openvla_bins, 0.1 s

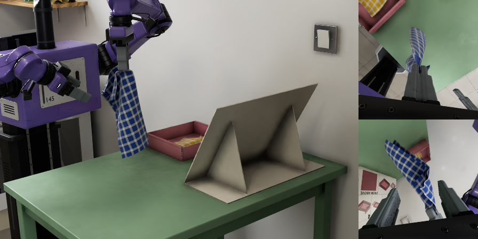R -292 -85 1727, 60 32 73, -51 -54 66, 69. L -170 -164 1786, 3 96 28, -19 28 -94, 2. Base. Camera 685, -3 -96 -28

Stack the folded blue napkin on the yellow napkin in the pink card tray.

130 126 129 132 129 129 187 127 128 128 128 142 132 0 128 128 128
